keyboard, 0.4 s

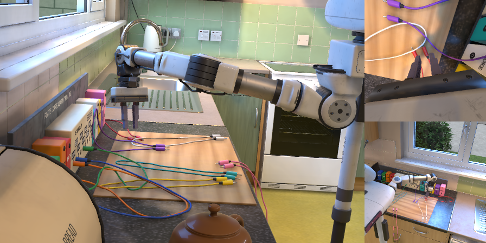R -140 400 1667, 9 98 -20, -90 0 -44, 22. Base. Camera 456, 1 22 98, 100 -7 0

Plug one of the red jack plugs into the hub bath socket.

> d1 f29 s7 k7 q5 l4 z3
